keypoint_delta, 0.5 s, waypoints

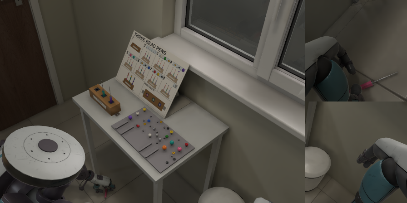R 346 1028 507, 0 100 0, 64 0 77, 119, tips 21 -14 152, 30 130 154, 6 130 155. L -303 1787 1108, 6 100 0, -99 6 -14, 13, tips 24 -35 133, 26 -82 135, 9 -54 93. Base. Camera 1823, 0 67 74, 100 0 0

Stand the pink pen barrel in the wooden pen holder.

R500500500 L499540492507499500498499499t500500500i500500500m500500500 B500500500
